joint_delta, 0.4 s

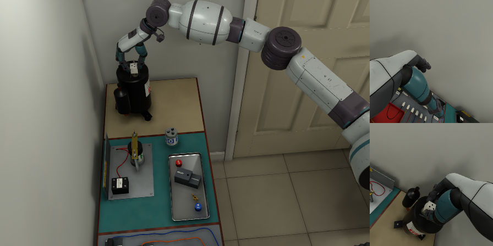R joints -32 126 69 43 112 -62 -19, 918 -681 275, 0 0 -100, 100 7 0, 21, tips 22 37 153, 34 79 154, 9 79 154. L joints 86 51 -6 124 61 -90 104, 717 280 425, 47 -77 -44, -79 -59 17, 119, tips 21 13 152, 30 -130 154, 6 -130 154. Torso joints 296. Base. Camera 717 427 1259, 0 -63 -77, -100 1 -1

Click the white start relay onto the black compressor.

R493496500506503507495485t505535487i496482493m499482492
